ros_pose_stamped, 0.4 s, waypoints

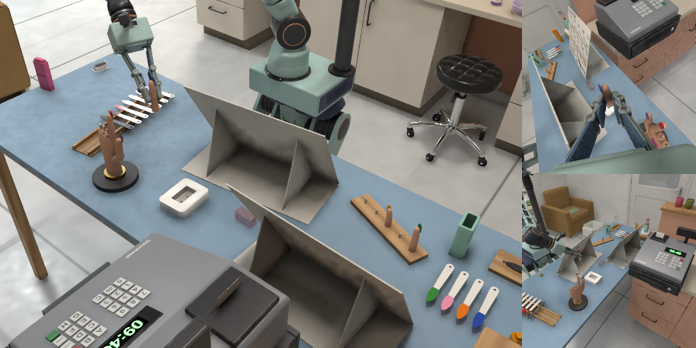R 557 -40 302, 25 67 -70, 93 -36 0, 16. Base. Camera 1279 861 998, -61 -46 -65, -62 78 2
pose: {position: {x: 0.5569, y: -0.0400, z: 0.3020}, orientation: {x: -0.759, y: -0.523, z: -0.319, w: 0.220}}
gripper: {position: 0.0157}
base: {forward: 0.0000, left: 0.0000, turn_left: 0.000}

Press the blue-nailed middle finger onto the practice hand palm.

pose: {position: {x: 0.5993, y: -0.1623, z: 0.2616}, orientation: {x: -0.763, y: -0.522, z: -0.316, w: 0.213}}
gripper: {position: 0.0080}
